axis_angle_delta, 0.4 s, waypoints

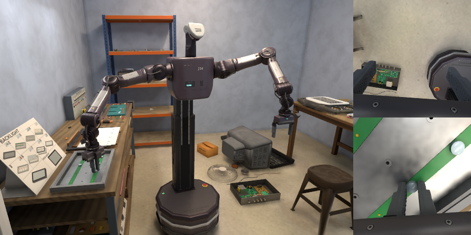R 318 -646 788, 0 0 -100, -66 75 0, 17. L 439 455 897, 0 0 -100, 0 -100 0, 110. Base. Camera 1498 -538 1418, -91 28 -30, 29 96 -1

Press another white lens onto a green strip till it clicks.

right position: -0.1 0.2 -0.8; rotation: -0.39 0.54 0.75 0.1; gripper: 0.8
left position: 0.0 0.1 -0.1
base: 0.0 0.0 0.0
